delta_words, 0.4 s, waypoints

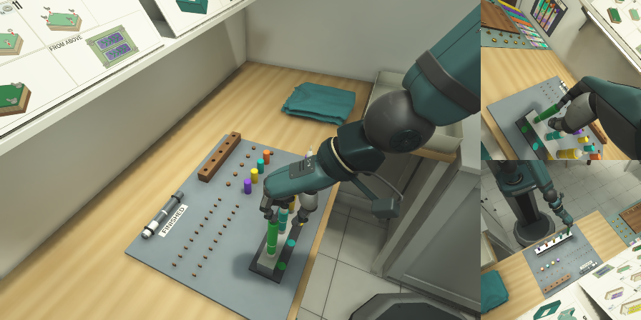R 60 404 281, -4 100 1, -98 -4 18, 13, tips 15 26 125, 16 64 124, 6 43 72. Camera 1383, -3 68 73, 100 4 0

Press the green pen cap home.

R right 3 up 11 tipright 2 open 3t500500500i499506502m500500501
